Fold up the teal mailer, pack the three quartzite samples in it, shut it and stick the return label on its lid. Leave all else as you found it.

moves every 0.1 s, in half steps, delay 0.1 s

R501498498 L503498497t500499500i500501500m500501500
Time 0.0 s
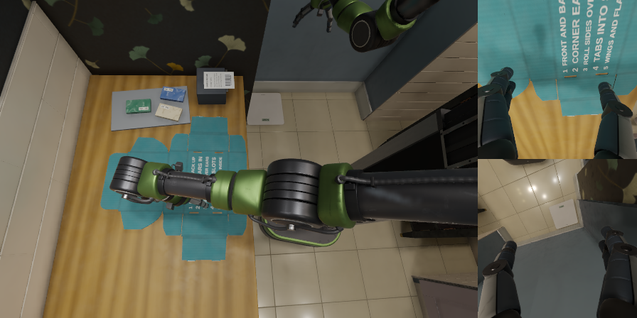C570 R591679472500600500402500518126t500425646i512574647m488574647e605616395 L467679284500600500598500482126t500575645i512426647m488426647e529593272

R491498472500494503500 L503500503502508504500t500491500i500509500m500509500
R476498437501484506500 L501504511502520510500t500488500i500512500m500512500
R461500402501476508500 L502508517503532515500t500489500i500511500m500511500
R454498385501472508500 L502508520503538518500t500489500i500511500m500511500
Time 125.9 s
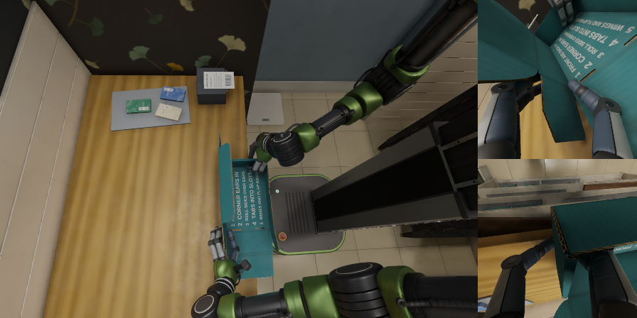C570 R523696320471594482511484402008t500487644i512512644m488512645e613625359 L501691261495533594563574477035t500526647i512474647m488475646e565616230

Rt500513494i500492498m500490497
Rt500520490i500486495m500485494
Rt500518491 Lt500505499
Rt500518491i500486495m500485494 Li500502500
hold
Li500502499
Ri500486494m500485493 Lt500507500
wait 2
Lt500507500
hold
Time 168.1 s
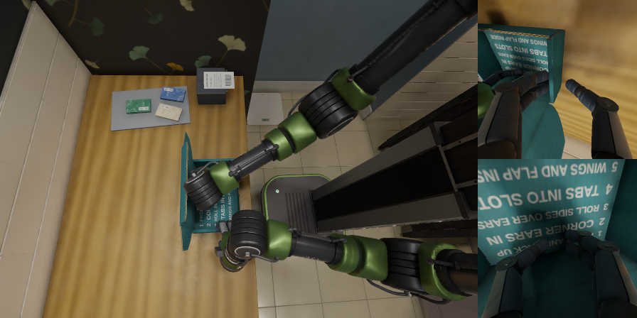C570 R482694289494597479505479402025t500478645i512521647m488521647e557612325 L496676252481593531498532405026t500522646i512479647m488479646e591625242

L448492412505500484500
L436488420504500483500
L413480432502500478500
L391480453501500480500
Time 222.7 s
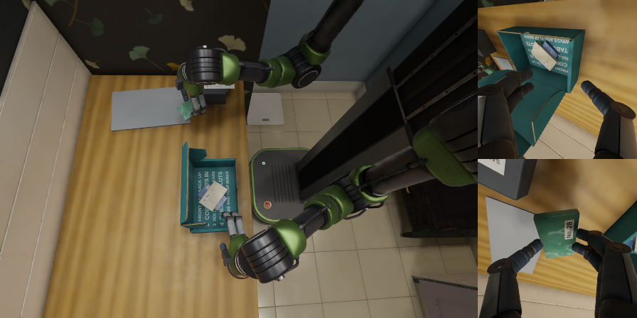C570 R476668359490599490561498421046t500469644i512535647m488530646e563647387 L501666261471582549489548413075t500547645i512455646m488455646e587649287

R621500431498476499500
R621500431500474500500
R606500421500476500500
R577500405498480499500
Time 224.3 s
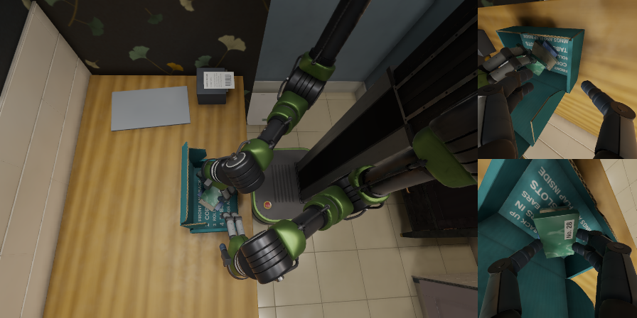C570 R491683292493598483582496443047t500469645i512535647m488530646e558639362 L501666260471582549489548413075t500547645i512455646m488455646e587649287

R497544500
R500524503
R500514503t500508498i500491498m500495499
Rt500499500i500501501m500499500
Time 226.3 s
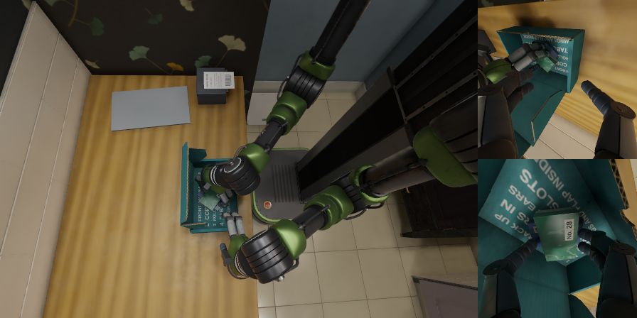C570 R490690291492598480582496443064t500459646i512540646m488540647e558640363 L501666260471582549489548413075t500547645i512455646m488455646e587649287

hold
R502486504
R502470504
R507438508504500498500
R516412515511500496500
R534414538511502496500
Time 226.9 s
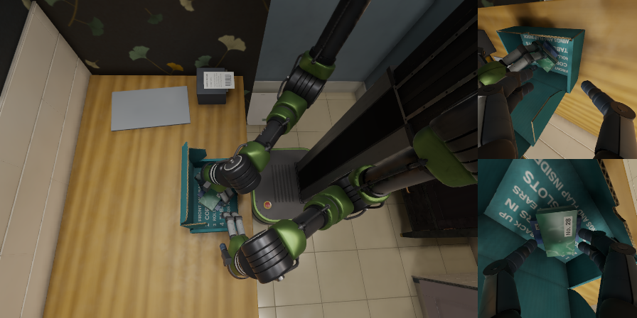C570 R491681292492598483582496443064t500459646i512540646m488540647e558640363 L501666261471582549489548413075t500547645i512455646m488455646e587649287

R551434564511504496500
R562460589507506498500
R563474597503506500500t500497500i500503501m500502500
R548486583500508500500
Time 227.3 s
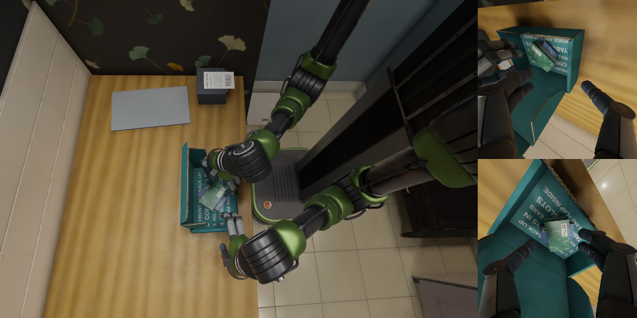C570 R500672305493599487581498441065t500458646i512541647m488540647e563643370 L501666260471582549489548413075t500547645i512455646m488455646e587649287

R526492563500510500500t500496500i500504500m500504500
R509498543499512502500t500496500i500503500m500504500
R502500535499512502500t500496500i500504500m500505500
R501500534499514502500t500496500i500504500m500504500
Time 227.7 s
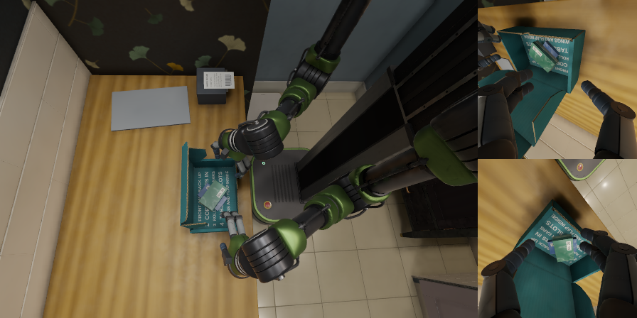C570 R503671313492599487577498437073t500454646i512544647m488544647e567646377 L501666261471582549489548413075t500547645i512455646m488455646e587649287

R502500535499514502500t500496500i500504500m500504500
R501498537497512503500t500496500i500504500m500504500
R501498537497512503500t500496500i500505500m500505500
R501498537497512503500t500495500i500505500m500505500
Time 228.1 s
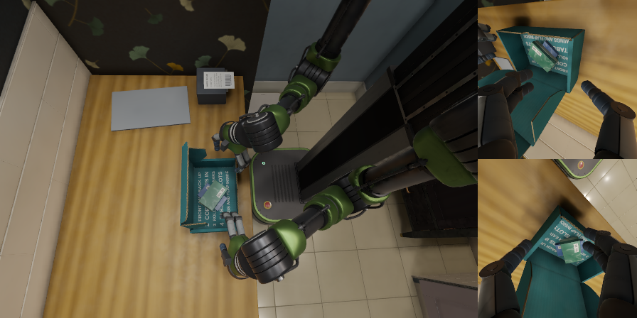C570 R502671320489598486572498430084t500449646i512550647m488550647e569647380 L501666261471582549489548413075t500547645i512455646m488455646e587649287

R501500534497514503500t500495500i500505500m500505500
R501500534497514503500t500495500i500504500m500505500
R501500534497512503500t500495500i500505500m500505500
R502498535499512502500i500504500m500504500
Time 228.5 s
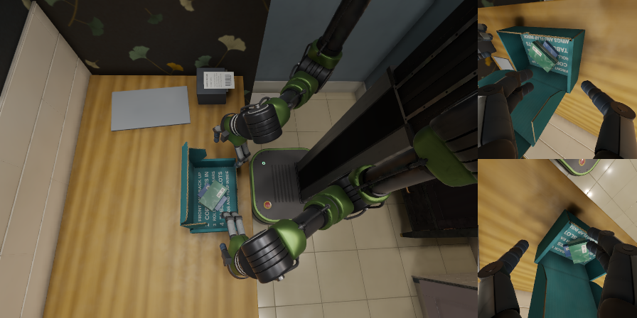C570 R502671325487598485566498425096t500443646i512555647m488556647e571647384 L501666261471582549489548413075t500547645i512455646m488455646e587649287

R500498538496514502500t500496500i500504500m500504500
R497494549488518498500
R493488559478522495500i500503499m500503499
R491484568469526493500
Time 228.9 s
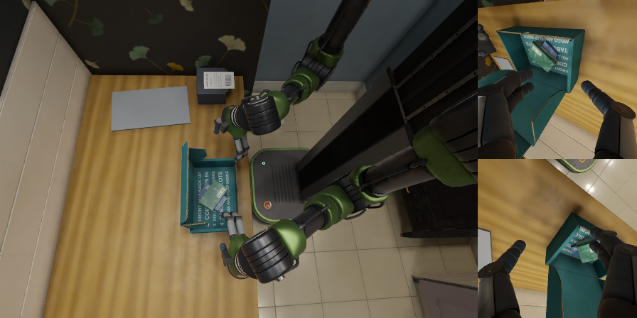C570 R501671333486597481558492419103t500439646i512559647m488560647e573648388 L501666260471582549489548413075t500547645i512455646m488455646e587649287

R489480571467528494500t500498500i500502500m500502500
R490480572467528494500
R492480571467528494500t500498499i500502500m500502500
R490482569467528494500m500501500
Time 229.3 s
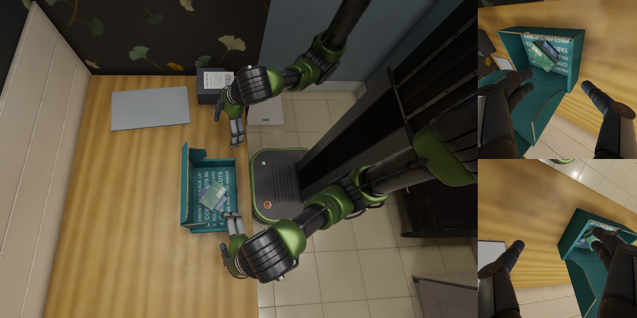C570 R499668343486593466546476414107t500438646i512561647m488562647e578649394 L501666261471582549489548413075t500547645i512455646m488455646e587649287

R490482569468528492500t500498500i500502500m500501500
R490482569468528492500m500501500
R492482571467528494500t500498500i500502500m500502500
R492480571467528494500
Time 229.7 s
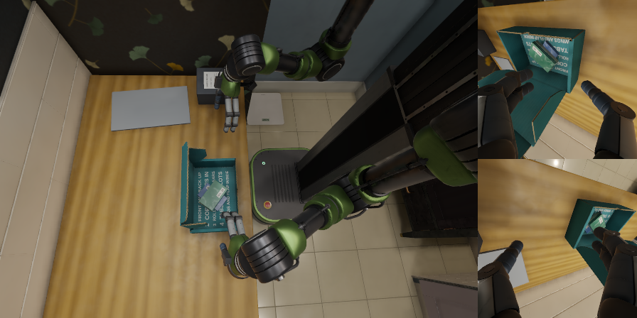C570 R497665354483586451530457415111t500435646i512563647m488563647e583649397 L501666261471582549489548413075t500547645i512455646m488455646e587649287

R492482571467528494500t500498500i500501500m500502500
R490480569467528494500i500501500
R491482568468528492500t500498500i500502500m500502500
R491482568468528492500
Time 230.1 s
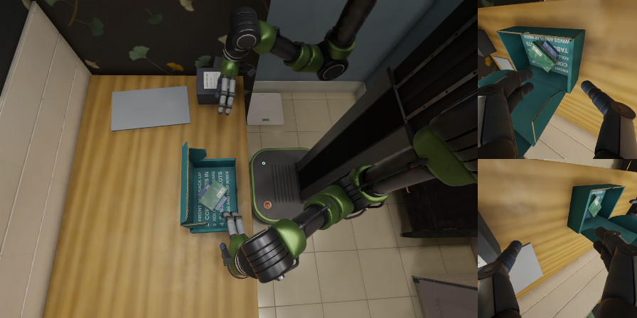C570 R495661367477574437512438423115t500433646i512565647m488566647e586649397 L501666261471582549489548413075t500547645i512455646m488455646e587649287

R493484566468528492500
R495488547478520495500
R498494524488510498500
R501498508
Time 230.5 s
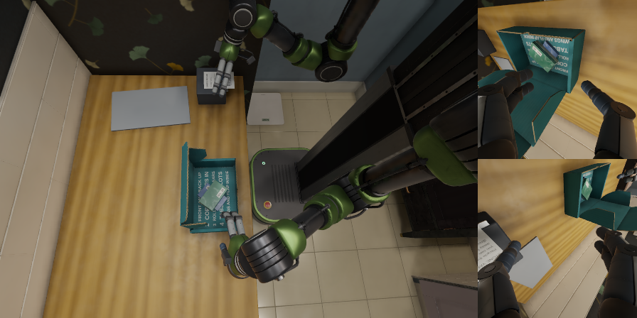C570 R493659375471565430501427432117t500432645i512566647m488567646e586649395 L501666261471582549489548413075t500547645i512455646m488455646e587649287

hold
hold
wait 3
R501500498
hold
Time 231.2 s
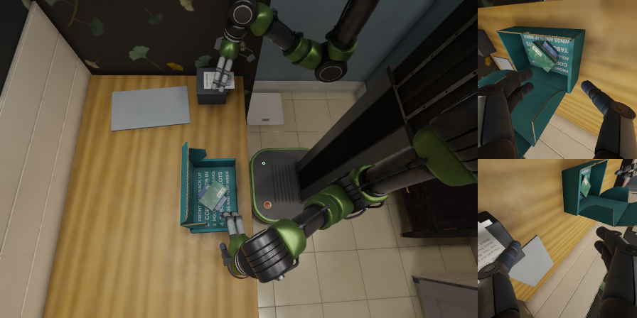C570 R493659375471565430501427432117t500432645i512566647m488567646e586649395 L501666261471582549489548413075t500547645i512455646m488455646e587649287

hold
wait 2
R503500500 L503500500
Re506488499 Le506488502
Re511478499 Le509478505
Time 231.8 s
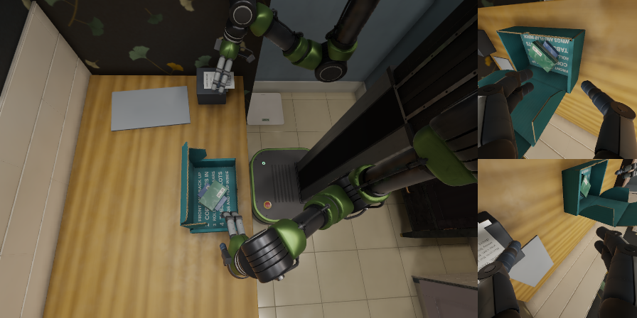C570 R493659375471565430501427432117t500432645i512566647m488567646e587648395 L501666261471582549489548413075t500547645i512455646m488455646e587648287

R502500501e514468499 L502500501e512468507
Re517462498 Le515462507
Re517456498 Le516456508
Re520450498 Le516450508
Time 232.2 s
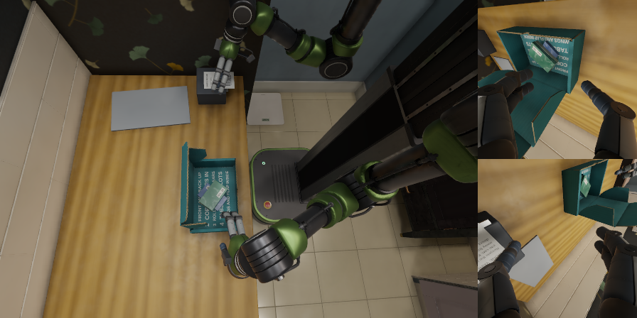C570 R493659375471565430501427432117t500432645i512566647m488567646e589642395 L501666261471582549489548413075t500547645i512455646m488455646e590642288

Re520446498 Le516448508
Re517446498 Le516446508
Re517448498 Le512448507
Re514452499 Le511452506
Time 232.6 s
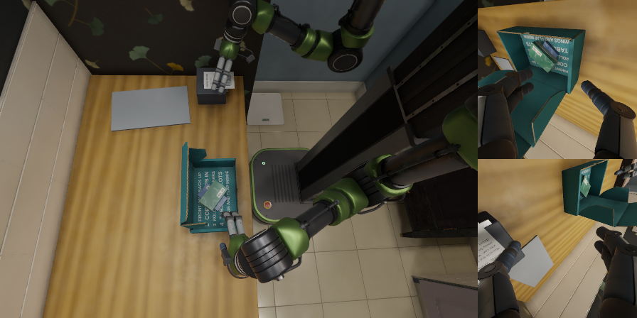C570 R493659375471565430501427432117t500432645i512566647m488567646e592633395 L501666261471582549489548413075t500547645i512455646m488455646e592634289

Re511458499 L503498500e509458505
R503498500e508464499 Le507466503
Re506474499
R503496500
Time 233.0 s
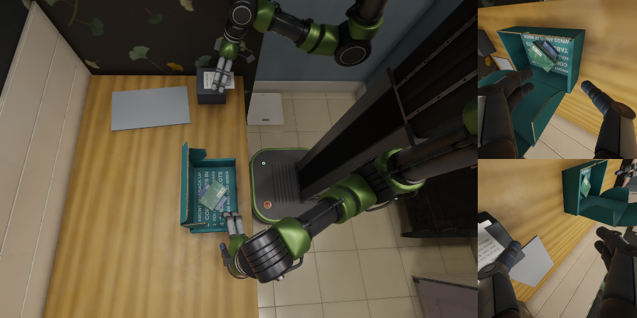C570 R493659375471565430501427432117t500432645i512566647m488567646e594627395 L501666261471582549489548413075t500547645i512455646m488455646e593627290

hold
hold
hold
R503498500501500496500 L501488527507496498500t500502500i500497500m500497500
R504496498502500491500 L501478555514492496500t500504500i500496500m500496500
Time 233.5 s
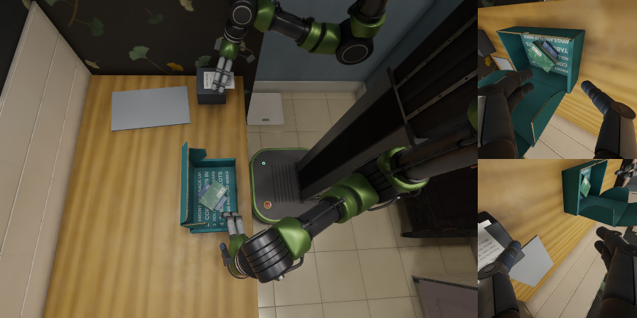C570 R493659375472565430500427432117t500432645i512566647m488567646e594626395 L501665263471581550490550414077t500548645i512453646m488454646e594627290

L501470578519488495500t500504500i500496500m500495500
L502468584521488494500t500503500i500497500
L500468585521488494500t500504500i500496500m500496500
L503468585522488495500i500496500
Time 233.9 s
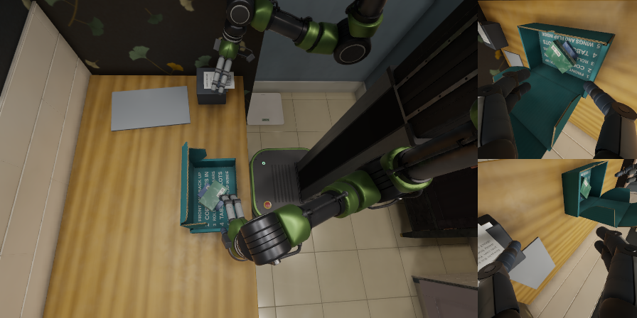C570 R493659375473567430498427431117t500432645i512566647m488567646e592626395 L500661275470577556497558419085t500552645i512450647m488449647e596626290

L503470585522488495500t500504500i500496500m500496500
L502470584522488495500t500503500i500496500
L502468584522488495500t500504500i500496500m500496500
L503470579521488494500
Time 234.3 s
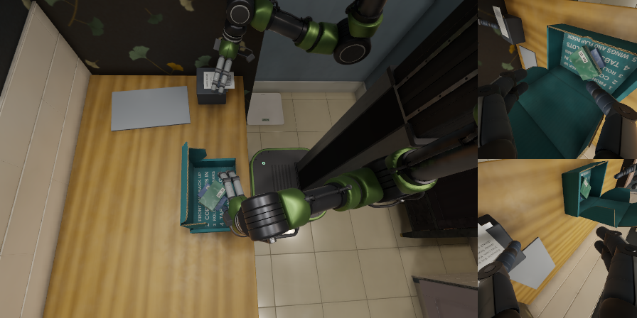C570 R493659375473567430498427431117t500432645i512566647m488567646e592626395 L500656290467571563505568427094t500556645i512445647m488446647e598626289

L503478557517492495500
hold
Lm500499500
L502498501
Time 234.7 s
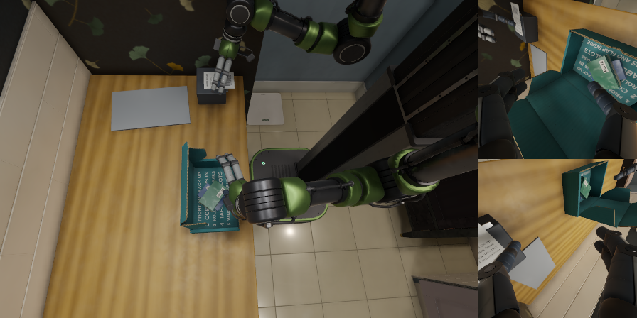C570 R493659375473567430498427431117t500432645i512566647m488567646e592626395 L500653297466567566509573432097t500557645i512444647m488444647e599626288

L502498501500500500500
hold
hold
L503500500
hold
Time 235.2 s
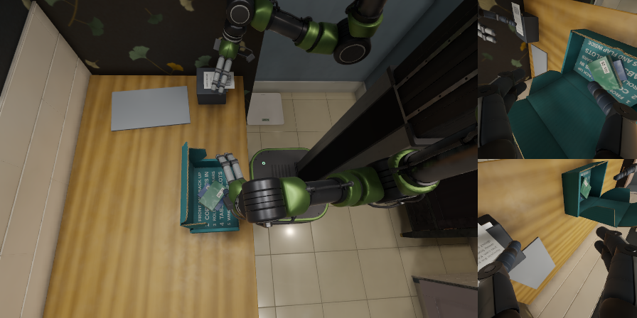C570 R493659375473567430498427431117t500432645i512566647m488567646e592626395 L500653297466567566509573432097t500557645i512444647m488443647e599626288

B500501500
B500508500
B501521500
B501536500
B502547500
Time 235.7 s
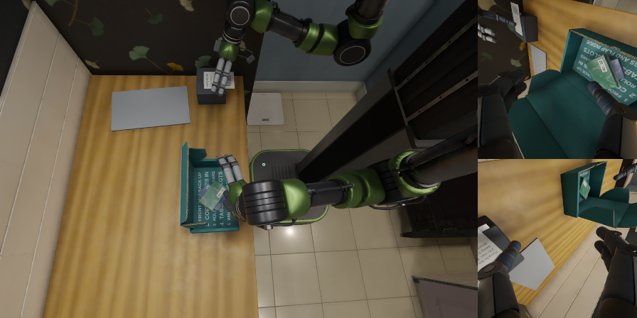C570 R493659371473566430498427432117t500432645i512566647m488567646e592626387 L500653293466567566509572431097t500557645i512444647m488443647e599626280

B502553500
B502554500
B502550500
B502541500
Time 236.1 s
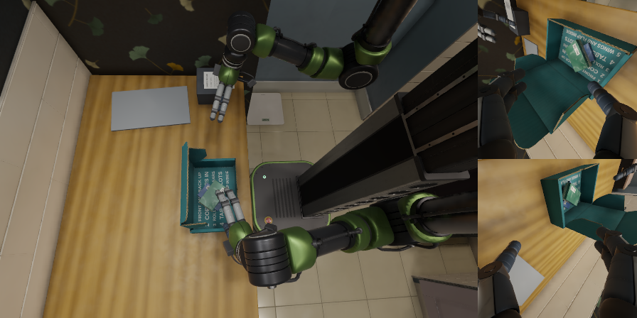C570 R494658342473567431498428431117t500432645i512566647m488567646e593626363 L500653264466566567509573432097t500557645i512444647m488443647e599626257

B501528500
B500513500
hold
R502500510
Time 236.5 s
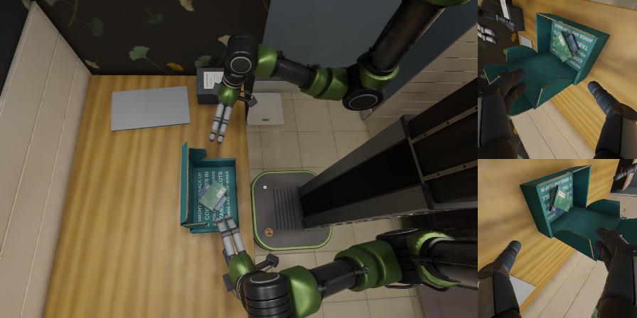C570 R494659335473567431498427431117t500432645i512566647m488567646e593626356 L500653257466567567509573432097t500557645i512444647m488443647e599626249

hold
hold
hold
hold
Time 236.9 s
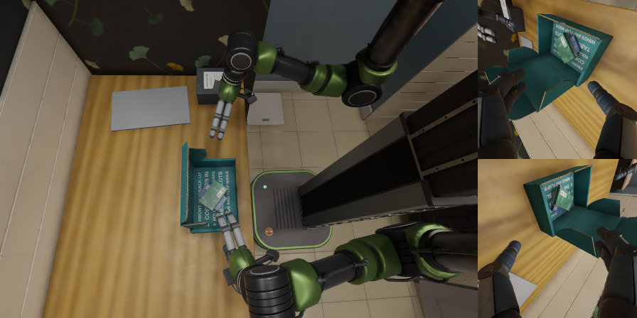C570 R494659337473566430498427432117t500432645i512566647m488567646e593626356 L500653259466567566509572432097t500557645i512444647m488443647e599626249

hold
hold
hold
R483488499490506497500t500498500i500502500m500502500 L496478520510490503500
